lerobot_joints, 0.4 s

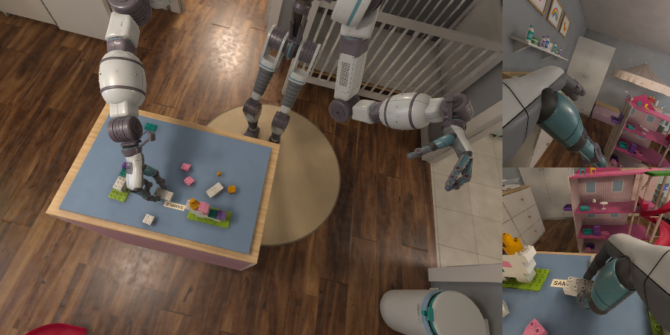R joints 89 42 -92 73 100 -24 24, 876 -152 59, -5 57 -82, 99 11 1, 13, tips 22 35 153, 23 82 155, 9 55 79. L joints 26 15 68 122 65 -80 15, 470 638 323, 79 -43 -43, -60 -69 -41, 119, tips 21 13 152, 30 -130 154, 6 -130 154. Torso joints 520. Base. Camera 1041 196 1022, -40 -8 -91, -43 90 11
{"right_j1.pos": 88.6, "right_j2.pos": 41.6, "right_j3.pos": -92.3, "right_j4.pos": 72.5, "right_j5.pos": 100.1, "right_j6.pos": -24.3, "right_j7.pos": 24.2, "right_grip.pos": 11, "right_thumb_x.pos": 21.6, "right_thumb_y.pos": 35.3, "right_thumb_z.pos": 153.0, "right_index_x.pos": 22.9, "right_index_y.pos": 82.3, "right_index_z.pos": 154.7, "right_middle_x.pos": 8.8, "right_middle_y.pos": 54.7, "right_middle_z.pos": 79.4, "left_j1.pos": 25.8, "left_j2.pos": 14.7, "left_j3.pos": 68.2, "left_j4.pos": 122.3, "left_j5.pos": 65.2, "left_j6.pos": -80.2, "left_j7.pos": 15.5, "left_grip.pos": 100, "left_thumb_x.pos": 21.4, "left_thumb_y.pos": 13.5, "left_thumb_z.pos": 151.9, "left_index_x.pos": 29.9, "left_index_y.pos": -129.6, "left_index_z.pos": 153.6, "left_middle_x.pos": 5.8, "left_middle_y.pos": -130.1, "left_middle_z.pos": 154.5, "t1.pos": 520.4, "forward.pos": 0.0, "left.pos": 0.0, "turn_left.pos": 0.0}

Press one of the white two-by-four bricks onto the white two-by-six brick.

{"right_j1.pos": 92.4, "right_j2.pos": 45.1, "right_j3.pos": -97.0, "right_j4.pos": 80.4, "right_j5.pos": 65.8, "right_j6.pos": -22.9, "right_j7.pos": 69.3, "right_grip.pos": 0, "right_thumb_x.pos": 22.7, "right_thumb_y.pos": 45.7, "right_thumb_z.pos": 150.7, "right_index_x.pos": 24.3, "right_index_y.pos": 72.7, "right_index_z.pos": 152.3, "right_middle_x.pos": 8.8, "right_middle_y.pos": 55.6, "right_middle_z.pos": 78.9, "left_j1.pos": 25.7, "left_j2.pos": 14.7, "left_j3.pos": 68.2, "left_j4.pos": 122.3, "left_j5.pos": 65.2, "left_j6.pos": -80.2, "left_j7.pos": 15.4, "left_grip.pos": 100, "left_thumb_x.pos": 21.3, "left_thumb_y.pos": 13.5, "left_thumb_z.pos": 151.9, "left_index_x.pos": 29.9, "left_index_y.pos": -129.5, "left_index_z.pos": 153.6, "left_middle_x.pos": 5.7, "left_middle_y.pos": -130.1, "left_middle_z.pos": 154.5, "t1.pos": 520.8, "forward.pos": 0.0, "left.pos": -0.2, "turn_left.pos": 0.0}
